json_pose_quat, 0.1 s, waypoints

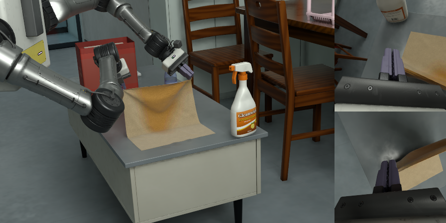R 295 275 203, 9 60 -79, 92 26 30, 2. L 539 386 202, 73 -29 -62, -65 -59 -48, 2. Base. Camera 703 -1496 714, -13 94 -33, 99 11 -7
{"right": {"position": [0.295, 0.275, 0.203], "rotation": [0.141, -0.537, -0.779, -0.289], "gripper": 0.002}, "left": {"position": [0.539, 0.386, 0.202], "rotation": [0.062, -0.780, 0.451, -0.431], "gripper": 0.002}, "base": [0.000, 0.000, 0.000]}

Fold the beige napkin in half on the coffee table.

{"right": {"position": [0.320, 0.237, 0.183], "gripper": 0.004}, "left": {"position": [0.563, 0.348, 0.172], "gripper": 0.004}}
